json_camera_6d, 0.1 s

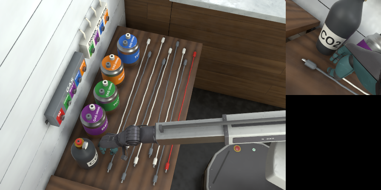R -169 273 1412, -9 58 81, -97 -25 6, 23, tips 15 29 122, 23 67 123, 6 67 123, -8 31 78, -19 32 70. Base. Camera 2155, 0 -49 -87
{"arm": {"position": [-0.169, 0.273, 1.412], "rotation": [-0.240, 0.778, -0.581, -0.966, -0.250, 0.065], "gripper": 0.023, "thumb": [0.015, 0.029, 0.122], "index": [0.023, 0.067, 0.123], "middle": [0.006, 0.067, 0.123], "ring": [-0.008, 0.031, 0.078], "little": [-0.019, 0.032, 0.070]}, "base": [0.000, 0.000, 0.000]}

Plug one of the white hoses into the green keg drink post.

{"arm": {"position": [-0.172, 0.284, 1.420], "rotation": [-0.240, 0.777, -0.582, -0.966, -0.251, 0.064], "gripper": 0.024, "thumb": [0.015, 0.028, 0.122], "index": [0.023, 0.066, 0.123], "middle": [0.006, 0.067, 0.123], "ring": [-0.009, 0.031, 0.077], "little": [-0.018, 0.032, 0.071]}, "base": [0.000, 0.000, 0.000]}
